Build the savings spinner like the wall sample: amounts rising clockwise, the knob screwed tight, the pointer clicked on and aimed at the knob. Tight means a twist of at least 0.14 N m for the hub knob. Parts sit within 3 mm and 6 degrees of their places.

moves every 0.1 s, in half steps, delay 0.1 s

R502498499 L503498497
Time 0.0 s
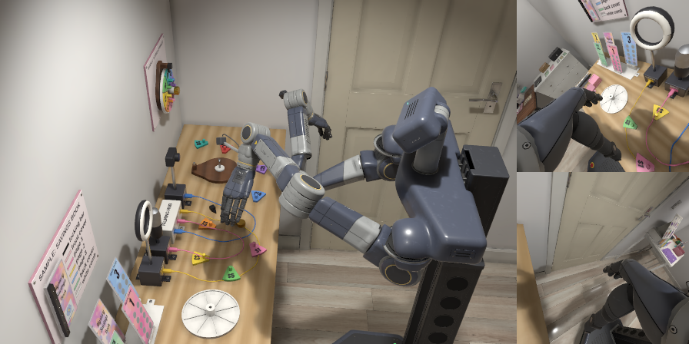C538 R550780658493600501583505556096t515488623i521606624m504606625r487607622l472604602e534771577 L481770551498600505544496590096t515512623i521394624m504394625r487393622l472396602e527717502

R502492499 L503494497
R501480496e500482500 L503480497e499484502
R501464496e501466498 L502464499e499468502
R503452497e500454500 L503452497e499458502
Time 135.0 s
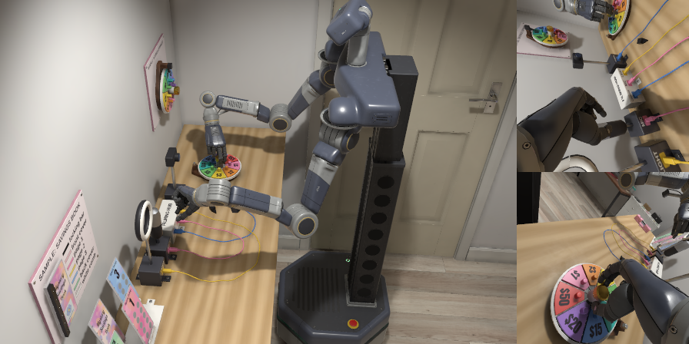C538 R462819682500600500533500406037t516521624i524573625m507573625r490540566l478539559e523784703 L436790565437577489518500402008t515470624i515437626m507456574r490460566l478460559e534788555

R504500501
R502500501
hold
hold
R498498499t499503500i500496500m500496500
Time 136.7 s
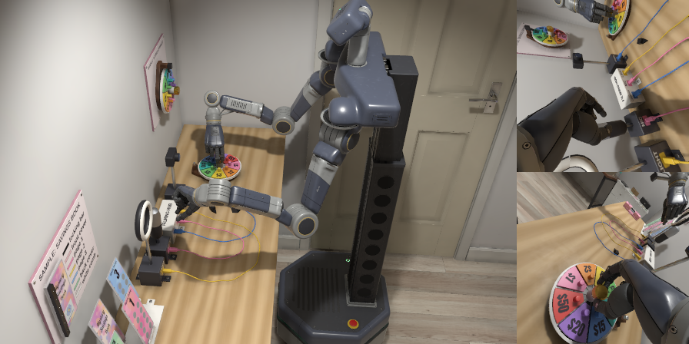C538 R462819682500600501501501400025t515527624i524567625m507568625r490540563l479539556e530790702 L436790565437577489518500402008t515470624i515437626m507456574r490460566l478460559e534788555

R502500501500606500500r500500497l500500498
R502500501500606500500t502514496i499493498m499491497l500500498
R504498501500608500500t502516496i499492498r500501497l500501498
R504500499500608500500l500501498
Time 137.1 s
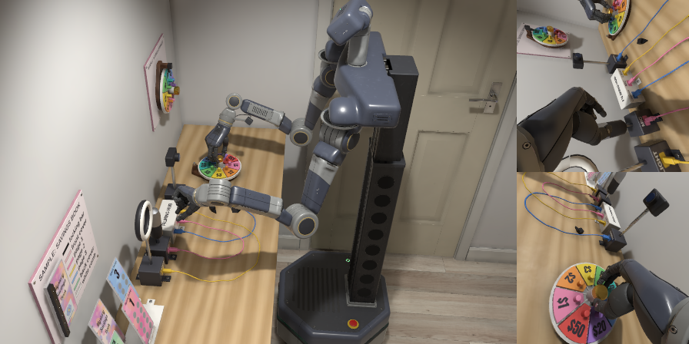C538 R462819681500600501437500423025t515527624i524567625m507567625r490540560l479540554e548799696 L436790565437577489518500402008t515470624i515437626m507456574r490460566l478460559e534788555

R502500499500606500500r500501498
R502500499500604500500l500501499
R502500499500604500500
R502500499500604500500m500490497r499501499
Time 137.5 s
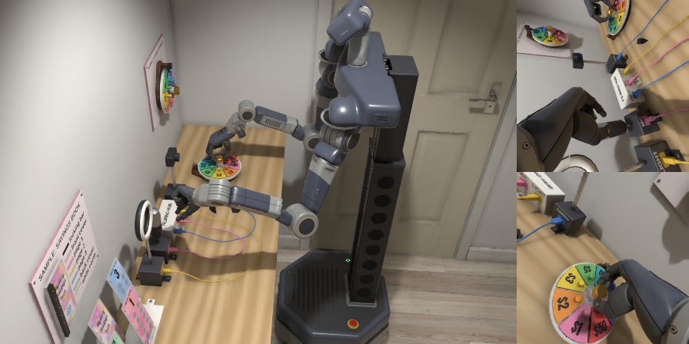C538 R462819681500600500400500492024t515528624i524567625m506568625r490541557l478541552e558802692 L436790565437577489518500402008t515470624i515437626m507456574r490460566l478460559e534788555

R501500498500606500500
R500500500500608500500
R500498500500606500500
R500498500500592500500
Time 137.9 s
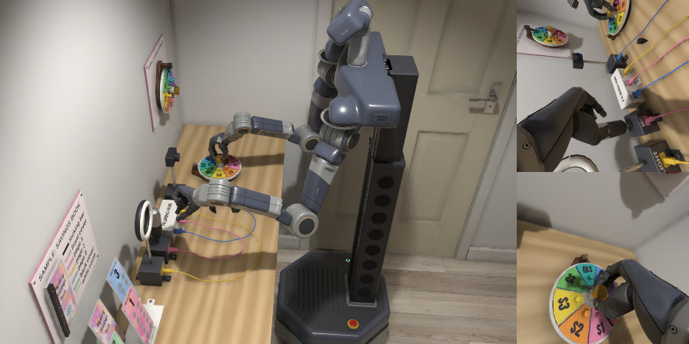C538 R462819681499600500430500572024t515527624i524566625m506567625r490542556l478542551e549799686 L436790565437577489518500402008t515470624i515437626m507456574r490460566l478460559e534788555

R502498501500574500500
R502498499500544500500
R502498499499516498500
hold
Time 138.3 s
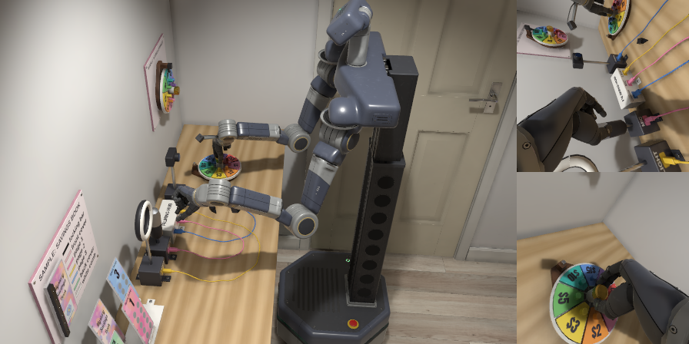C538 R462819681499600501477499597024t515528624i524566625m506568626r490542556l478542551e539794679 L436790565437577489518500402008t515470624i515437626m507456574r490460566l478460559e534788555

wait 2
R502498501500500500500t501508498i499495499m500494498
Rt500501500i500499500m500499500
Rt500499500i500501500m500501500
Rt500498500i500503500m500502500
R502500501t500496500i500504500m500503500
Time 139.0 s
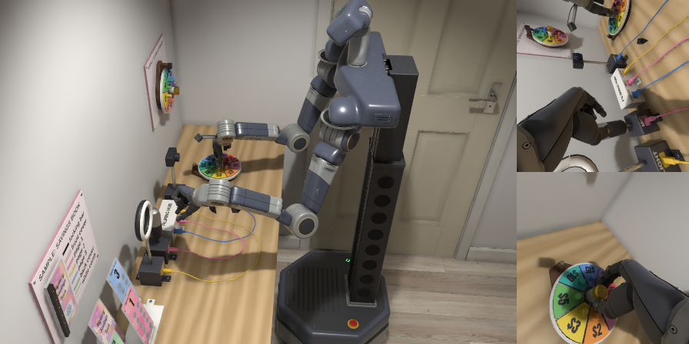C538 R462819681500600501479499598028t514526624i524568625m506569626r490542556l478542551e538793679 L436790565437577489518500402008t515470624i515437626m507456574r490460566l478460559e534788555

R502500501500496500500t500495500i500504500m500504500r500499502l500499501
R502500501500472500500m500503499r500500504l501498503
R503500503498444499500r500499503l501498505
R505500503498418499500i499501500r500499506l500500504
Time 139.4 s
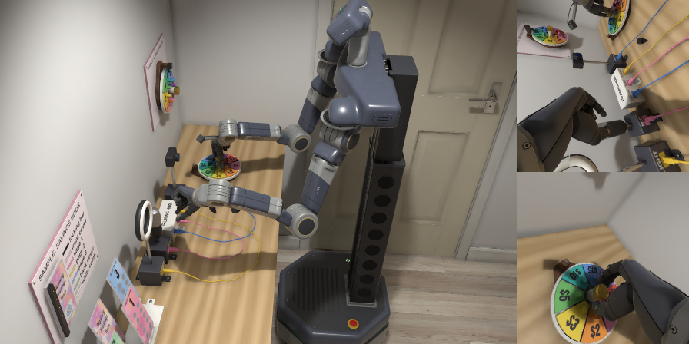C538 R461819680500600500465500594036t514521624i524572625m506573625r490542559l478540553e540794680 L436790564437577489518500402008t515470624i515437626m507456574r490460566l478460559e534788555

R505500503500402500500l500500503
R503500503499394502500r500499505
R501498502499392502500r500500502l500500502
R503498503500396500500r500500502
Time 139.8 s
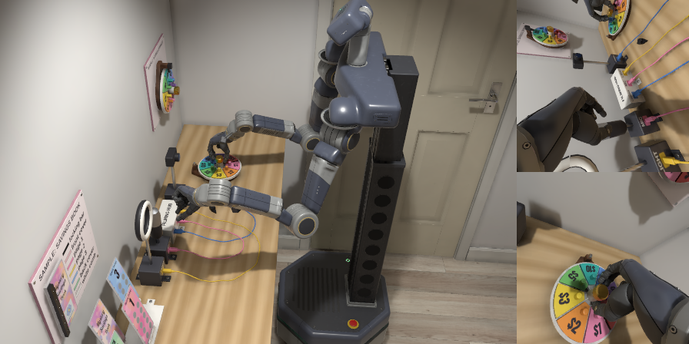C538 R462820681500600500411500546037t514521624i523573625m506573625r490540565l478540557e553800688 L436790565437577489518500402008t515470624i515437626m507456574r490460566l478460559e534788555

R503500503500398500500
R501500504499396502500l501500501
R501498504499394502500
R501498504500392500500
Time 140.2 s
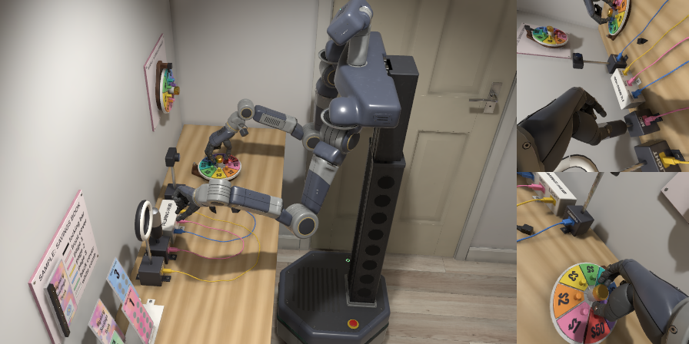C538 R462820681500600500405500470037t514521624i523573625m506574625r490540566l478540559e557801693 L436790565437577489518500402008t515470624i515437626m507456574r490460566l478460559e534788555

R501500504500392500500l500499501
R499498502500392500500
R500498500500392500500
R502498501500392500500
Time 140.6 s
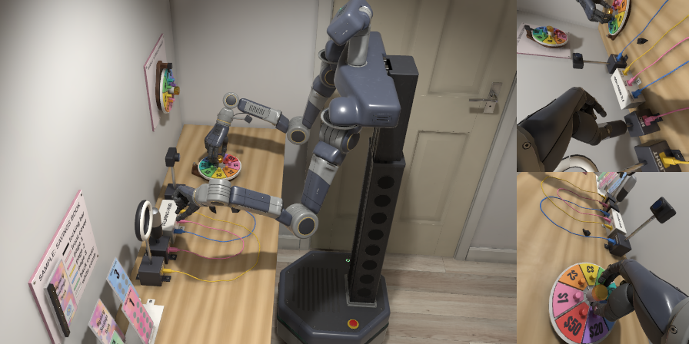C538 R462819681499600501456500410037t514521624i523573625m506574625r490540566l478539560e543797698 L436790565437577489518500402008t515470624i515437626m507456574r490460566l478460559e534788555

R501498502500396500500l501500500
R501498502500410500500
R501498502500428500500
R502498501500456500500
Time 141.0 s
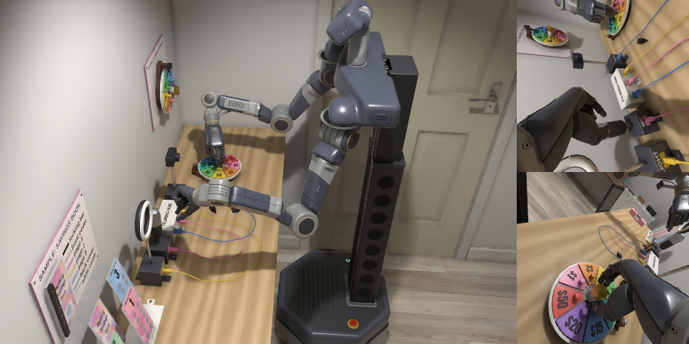C538 R462820682499600500526500403037t514521624i523573625m506574625r490540566l479539560e526786703 L436790565437577489518500402008t515470624i515437626m507456574r490460566l478460559e534788555

hold
hold
hold
hold
R503500503t501503500i500497500m500497500
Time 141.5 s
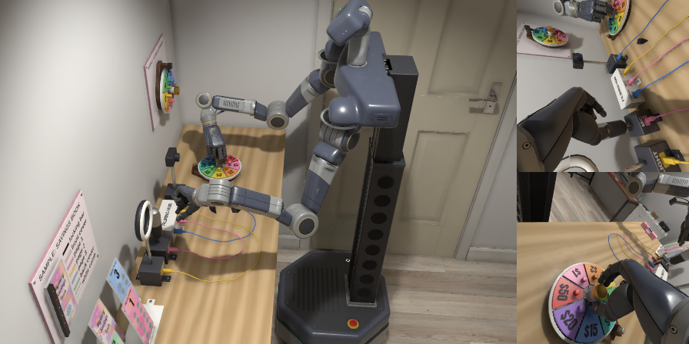C538 R462819682499600500538500408037t514521624i523573625m506574625r490540566l479539560e522783704 L436790565437577489518500402008t515470624i515437626m507456574r490460566l478460559e534788555

R505498503t501504500i500495500m500496500
R506498502t500504500m500496500
Rt500504500i500495500m500496500
Rt500503500i500495500m500496500
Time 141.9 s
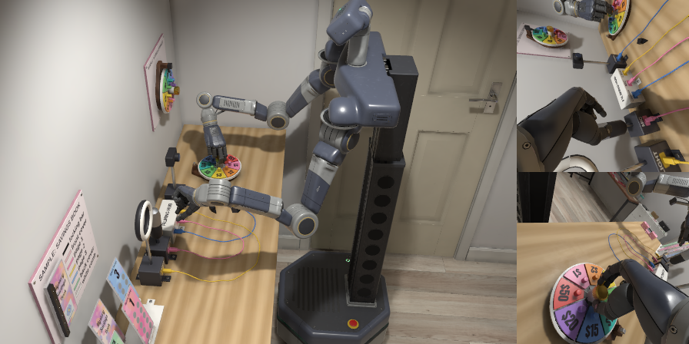C538 R462819682499600500538500407029t515525624i523569625m506569625r490540566l479539560e522783704 L436790565437577489518500402008t515470624i515437626m507456574r490460566l478460559e534788555

R502498501500502500500t500499500i500495500m500496500
Rt500503499i500498499m500499499
R501500502500506500500t501511497i499496498m500496498r500500497l500500498
R501500502500526500500t502519495i499493497m500494497
R501498502498552499500i499492498m500493498r500500497l501500497
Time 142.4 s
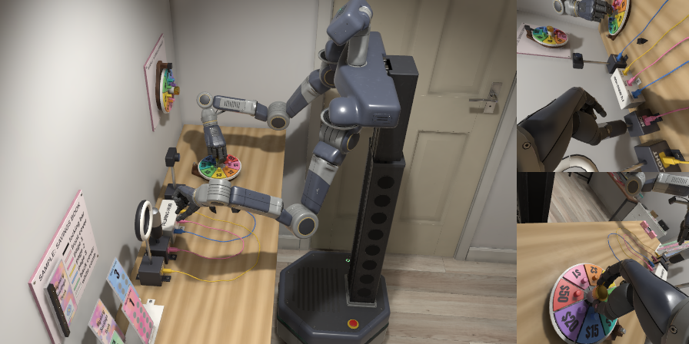C538 R462819682500600500536500407026t515526624i524566625m506568625r490540566l479539559e523784704 L436790565437577489518500402008t515470624i515437626m507456574r490460566l478460559e534788555

R502498501500580500500m500492498r500500497l501501497
R504498501500598500500i499491498r500500497
R504500501500604500500m499491497r500500497l500500498
R504500501500606500500r500500497l500500498
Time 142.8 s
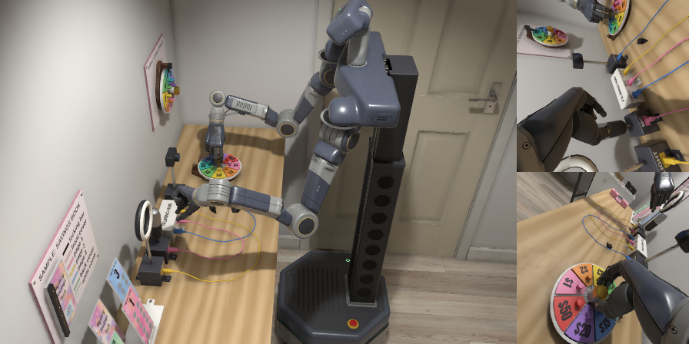C538 R462819682500600500482500402024t515528624i524566625m507568625r490540562l479540555e535793701 L436790565437577489518500402008t515470624i515437626m507456574r490460566l478460559e534788555

R502500501500608500500
R502500501500608500500r500501497l500501498
R503500503500606500500
R503500503500606500500
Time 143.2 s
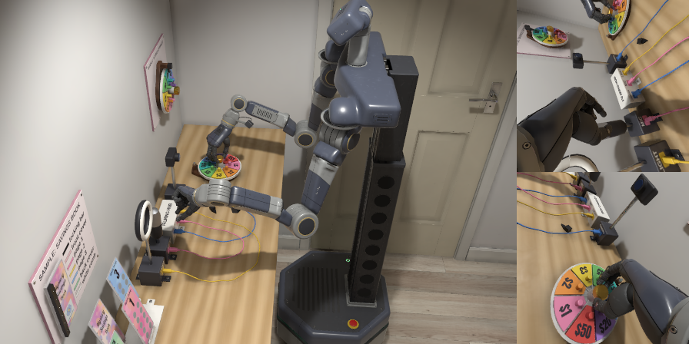C538 R462819681500600500417500445024t515528624i525566625m506568625r490540559l479540553e552800695 L436790564437577489518500402008t515470624i515437626m507456574r490460566l478460559e534788555

R504500501501608498500r500501499l500501499
R502500501501608498500
R502500501502608501500
R502500501502608501500r500501499
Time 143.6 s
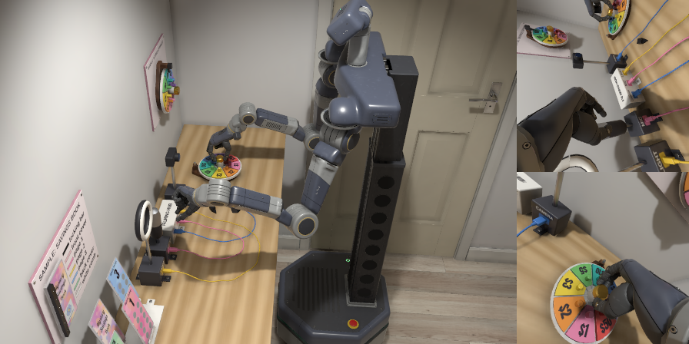C538 R462819681500600499402500521024t515528624i525566625m506568625r490541557l478541552e557802691 L436790565437577489518500402008t515470624i515437626m507456574r490460566l478460559e534788555

R502500501501608498500
R502500501501604498500e430472450
R504498501500590500500
R504498501500572500500t501512497i498492498m500492497r499501499l500500499
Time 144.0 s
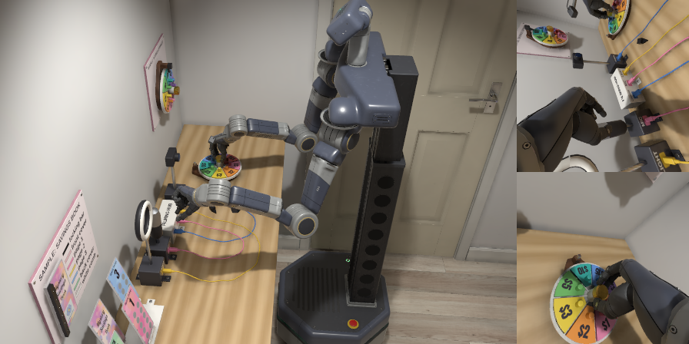C538 R462820681500600500447500585024t516528624i525566625m506568625r490542556l478542551e545798684 L436790565437577489518500402008t515470624i515437626m507456574r490460566l478460559e534788555

R504498501500542500500t501514497m500491497
Rt501515496i498491498
hold
Ri498490497
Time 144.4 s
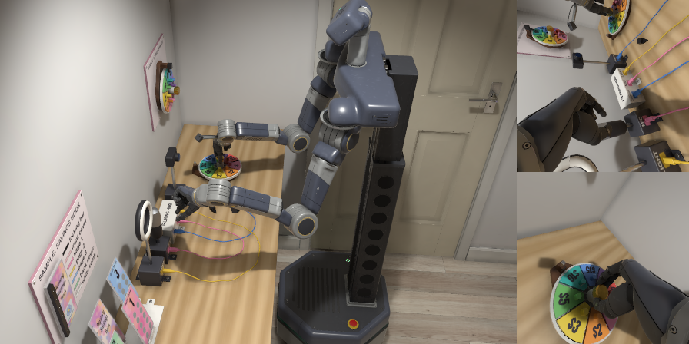C538 R462819681499600501479499598024t516528624i524566625m506568625r490543555l478542551e539794679 L436790565437577489518500402008t515470624i515437626m507456574r490460566l478460559e534788555

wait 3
Rt500508498i499495499m500495498
R502500501498500499500t501500500i500500501m500499500
Rt500498500i500501500m500501500
Rt500497500i500502500m500503500
Rt500496500i500503499m500504500
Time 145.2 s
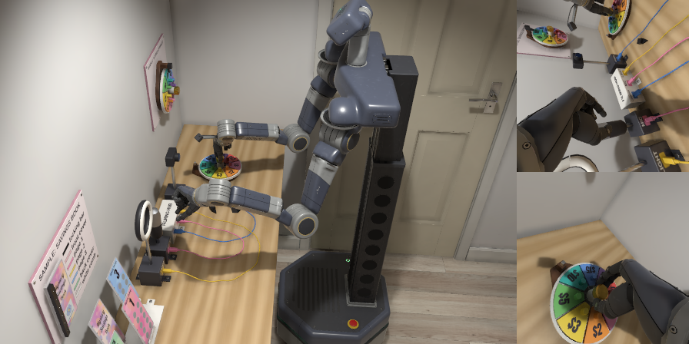C538 R462819681500600500479500598027t516527624i524568626m506569625r489543555l478542551e538794679 L436790565437577489518500402008t515470624i515437626m507456574r490460566l478460559e534788555

R501500502500496500500t500495500i500505500m500504500r500499502l500499501
R501498502500472500500m500502500r500498506l501498505
R503498503500442500500r500499504l501499504
R503500503498416499500r501497504l501498504
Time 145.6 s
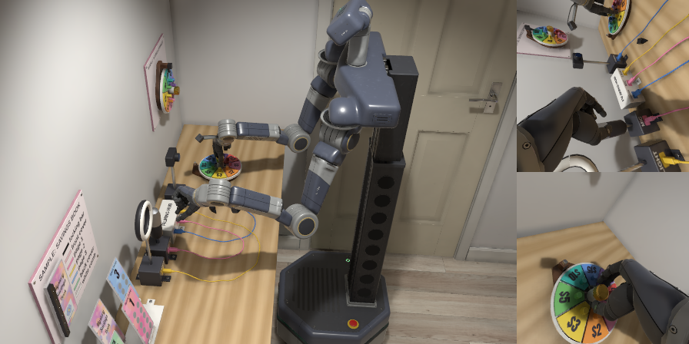C538 R462819681500600500471500596036t516522624i524573626m506574625r490542558l478540552e540795680 L436790565437577489518500402008t515470624i515437626m507456574r490460566l478460559e534788555

R503500503498400501500r500499505l501499504
R504498501499394502500
R504498501499394502500r500501503l500501503
R501500502500394500500r500500502l500500501
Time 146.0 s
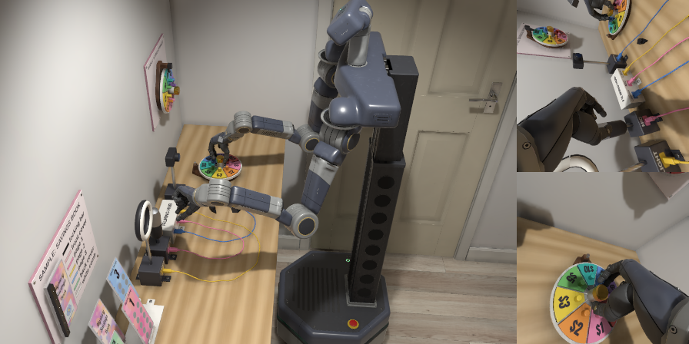C538 R462820681501600500416501554037t516521624i524573626m506574625r490540564l479539558e553801688 L436790565437577489518500402008t515470624i515437626m507456574r490460566l478460559e534788555

R501500504500394500500l500500501
R501498504499392502500r500500501
R501498502499392502500
R501498502498394501500
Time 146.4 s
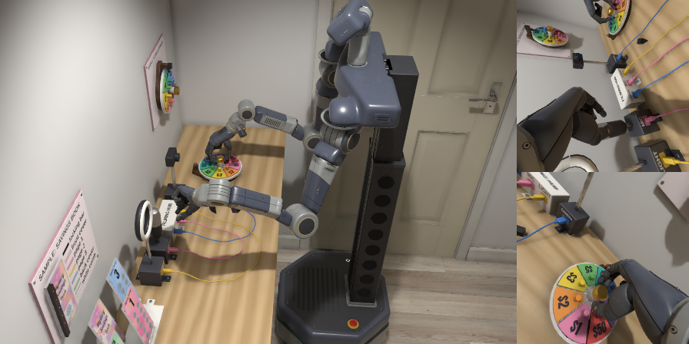C538 R462820681501600500403501477037t516521624i524573626m506574625r490540566l478539559e557801693 L436790565437577489518500402008t515470624i515437626m507456574r490460566l478460559e534788555

R501498502498392499500
R499498502500392500500
R499498502500392500500
R501498502500392500500
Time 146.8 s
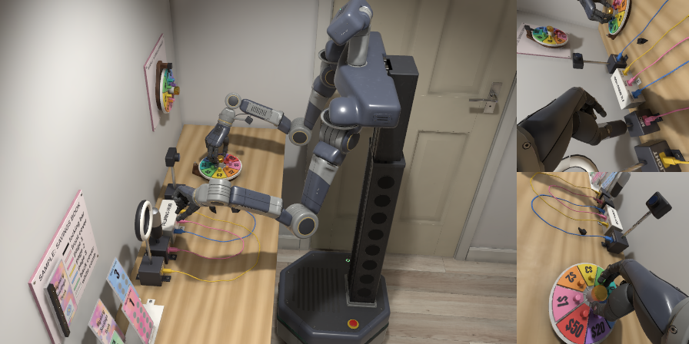C538 R462820681500600500449500414037t516521624i524573626m506574625r490540566l478539559e543797697 L436790565437577489518500402008t515470624i515437626m507456574r490460566l478460559e534788555

R501498502500396500500
R502498501500410500500
R501498502498430499500
R502498501498460499500
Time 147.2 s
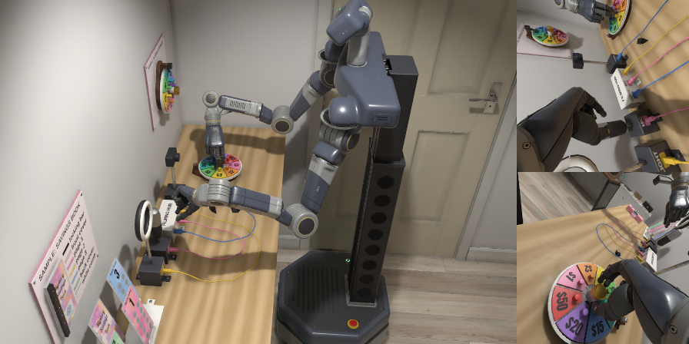C538 R462819682500600500522500402037t516521624i524573626m506574625r490540566l478539559e525786703 L436790565437577489518500402008t515470624i515437626m507456574r490460566l478460559e534788555

R502498501
R502500501
hold
hold
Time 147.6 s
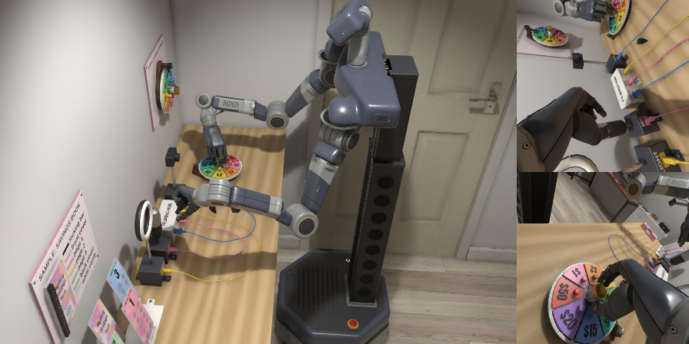C538 R462819682500600500539499408037t516521624i524573626m506574625r490540566l478539559e522783704 L436790565437577489518500402008t515470624i515437626m507456574r490460566l478460559e534788555

hold
R504500501501500502500t499504501i499493500m500495500
R507500504501502502500
Rt500504500i500493499m500495500
Rt500506500i500498500m500495500
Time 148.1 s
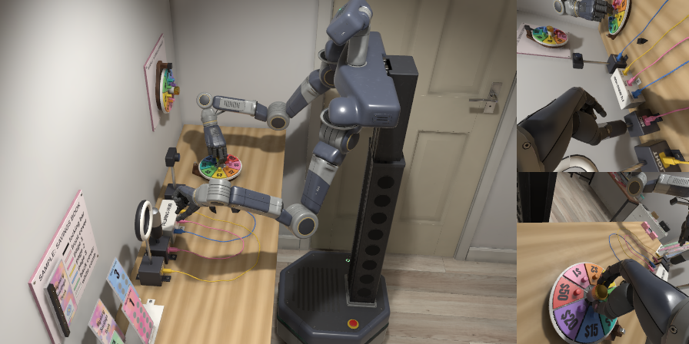C538 R462820682500600500538500407029t515524625i524568626m506569625r490540566l478539559e522783704 L436790565437577489518500402008t515470624i515437626m507456574r490460566l478460559e534788555

Rt500506500m500495500
Rt500501500i500498500m500499500
R502500501500502500500t500507498i499494498m500496498r500500499l501500499
R502500501500506500500t501514495i499490497m500493496r500500497l501500497
R501498502500526500500t502519494i498489497m500491496
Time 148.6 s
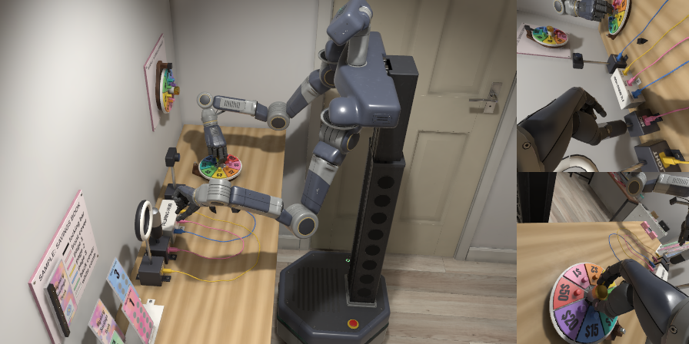C538 R462820682500600500537500407026t515526625i524567626m506568626r490540566l479539559e523784704 L436790565437577489518500402008t515470624i515437626m507456574r490460566l478460559e534788555

R501498502500552500500t502515496i499492498m500493498r500500497l501500497
R504498501499580502500t501512497i499493498m500494498r500500497l501501497
R504498501499598502500
R504498501500606500500i498492498r500500497l500500498
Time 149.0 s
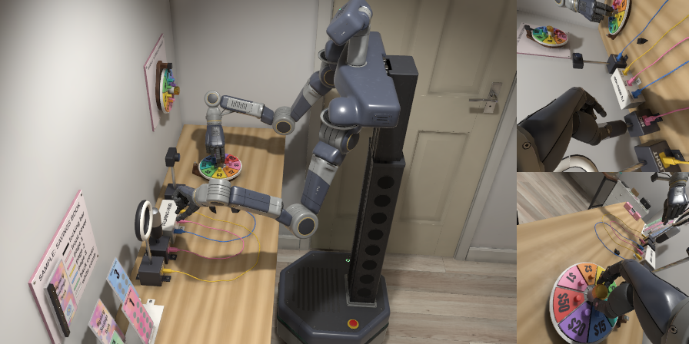C538 R462820682500600501501501400024t515528624i524566626m506567625r490540562l479539555e531790702 L436790565437577489518500402008t515470624i515437626m507456574r490460566l478460559e534788555

R504498501500606500500t502515496i498491498m500492498r500500497l500500498
R504500501499606502500t503516495i498490497m499491497l500500498
R504500501499608502500t503517495r500501498l500501498
R504498501500608500500
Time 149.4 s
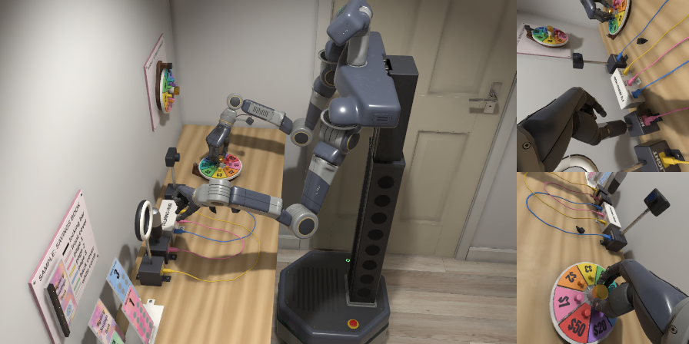C538 R463820682499600501429500429024t515528624i524567626m506567625r490540559l479540553e549799696 L436790565437577489518500402008t515470624i515437626m507456574r490460566l478460559e534788555

R502500501498606499500r500501499l500501499
R502500501498604499500
R502498501500602500500r499501499l500501499
R502498501500604500500
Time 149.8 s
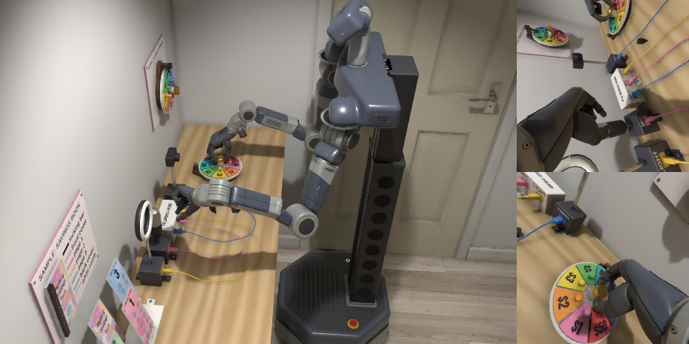C538 R463820682500600500400500501023t516528624i524567625m506567625r490541557l479541551e559802692 L436790565437577489518500402008t515470624i515437626m507456574r490460566l478460559e534788555

R502498501500608500500
R502498501500608500500t501516495i498489497r500502499
R502498501500606500500
R501498502500594500500
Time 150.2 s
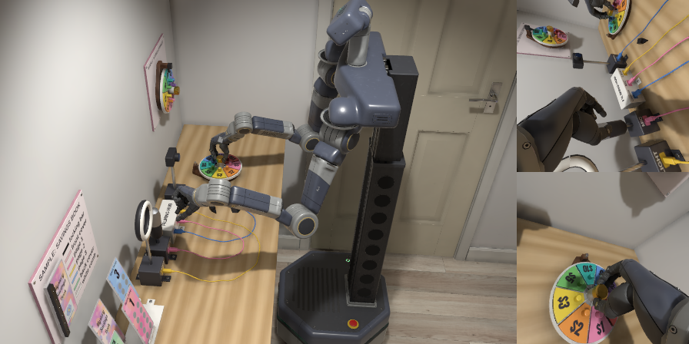C538 R463820681500600500430500572023t516528624i524567625m506567625r490542556l478542551e550800687 L436790565437577489518500402008t515470624i515437626m507456574r490460566l478460559e534788555

R502498501500574500500
R504498501500544500500
hold
hold
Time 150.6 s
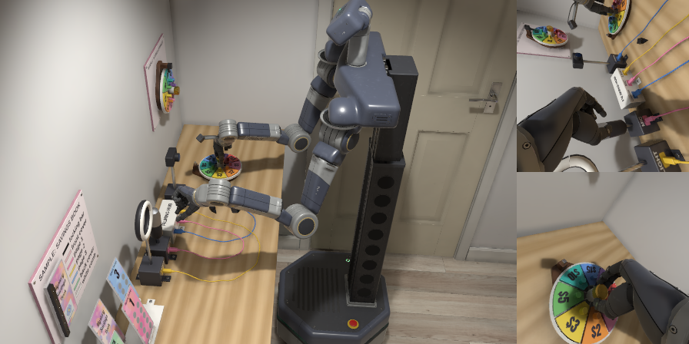C538 R462820681499600500478499597024t515528624i524566625m505567625r490543556l478542551e539794680 L436790565437577489518500402008t515470624i515437626m507456574r490460566l478460559e534788555

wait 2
Rt500513497i499491498m500493498
Rt500505499i500497499m500497499
R502498501500500500500t500499500i500501500m500501500
Rt500498500i500502500m500502500
Rt500497500i499503500m500503500
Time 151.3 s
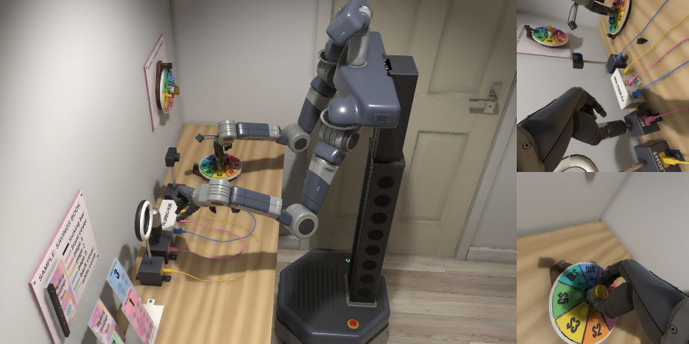C538 R463820681500600501479499598026t515527624i524568626m505568625r490543556l478542551e539794680 L436790565437577489518500402008t515470624i515437626m507456574r490460566l478460559e534788555

R501498502499496502500t500496500i500504500m500504500
R501500502499472502500t500495500i500504500m500504500r500499502l500499501
R503500503500442500500i500503500r500498506l500498505
R503500503500416500500m501501500r500499504l500499504
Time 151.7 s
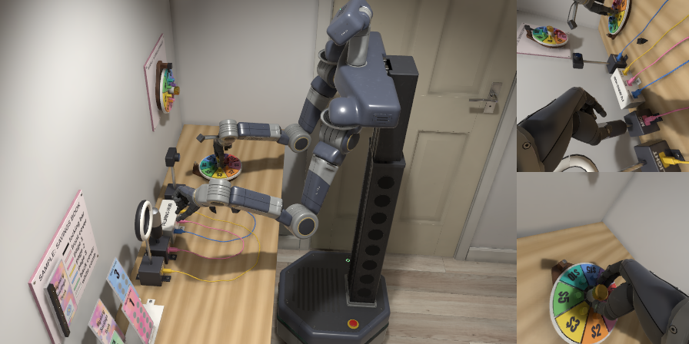C538 R463820681499600501471499596034t515523624i524572626m506572625r490543556l478541551e541795681 L436790565437577489518500402008t515470624i515437626m507456574r490460566l478460559e534788555

R503500503500400500500r500497504l501499506
R503498503500394500500r500498504
R503498503500394500500l501499504
R503498503500396500500l500500502
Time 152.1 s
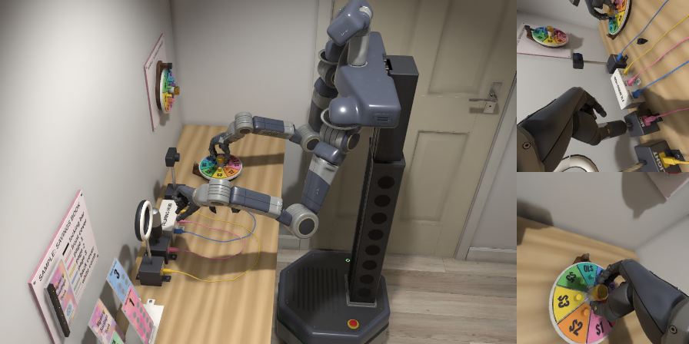C538 R463820681500600500416500554037t515521624i524573626m506573625r490539562l479539557e554801689 L436790565437577489518500402008t515470624i515437626m507456574r490460566l478460559e534788555

R501500502500398500500r500500502
R501500504500396500500r500501501
R501498504500394500500r500501501
R501498504500392500500r500501501
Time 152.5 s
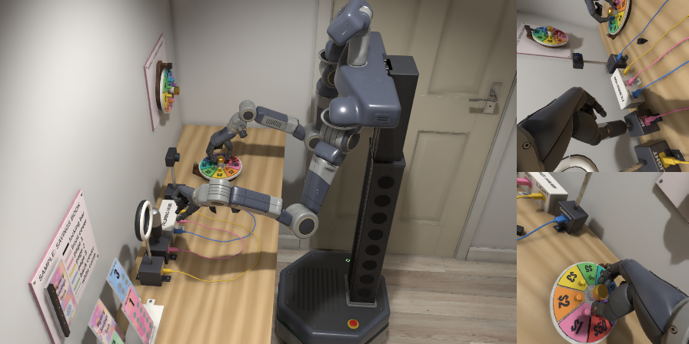C538 R463820682500600501402500480037t515521624i524573626m507573625r490540565l478539559e558802693 L436790565437577489518500402008t515470624i515437626m507456574r490460566l478460559e534788555

R501498502500392500500
R499498502498392499500
R499498502498392499500
R501498502500392500500
